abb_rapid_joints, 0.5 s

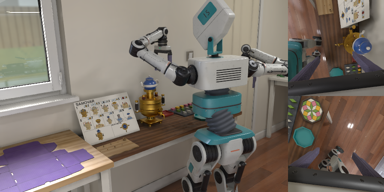R joints 137 100 -104 143 -68 115 -73, 220 -360 299, 0 0 -100, -85 -53 0, 128. L joints 130 42 -97 99 122 -105 -14, 399 194 437, 1 1 -100, 96 27 1, 128. Torso joints 358. Base. Camera -1276 957 730, 91 -33 -25, -35 -93 -4
T_ROB_R: MoveAbsJ [137.1,100.3,-104.2,142.8,-67.5,115.0,-73.3], vmax, fine, tool0;
T_ROB_R: g_MoveTo 128.0;
T_ROB_L: MoveAbsJ [130.2,41.8,-96.8,99.2,122.5,-104.8,-14.3], vmax, fine, tool0;
T_ROB_L: g_MoveTo 128.0;
Set_torso [358.0];
Set_base [0.0,0.0,0.0];

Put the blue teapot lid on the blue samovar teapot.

T_ROB_L: MoveAbsJ [131.0,42.4,-95.5,102.4,124.8,-105.0,-11.0], vmax, fine, tool0;
